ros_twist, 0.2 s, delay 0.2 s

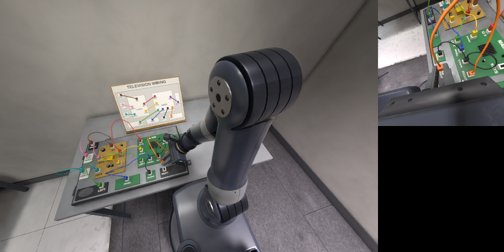R 286 184 148, -1 70 -72, 100 0 -1, 15. Base. Head -15 51. Camera 14 134 722, 61 -16 -78, -26 -97 0

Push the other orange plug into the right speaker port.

twist: {linear: {x: -0.002, y: 0.000, z: -0.044}, angular: {x: -0.01, y: -0.01, z: 0.00}}
gripper: {position: 0.000}
cmd_vel: {linear: {x: 0.000, y: 0.000}, angular: {z: 0.00}}
head: {pan: 0.00, tilt: 0.00}
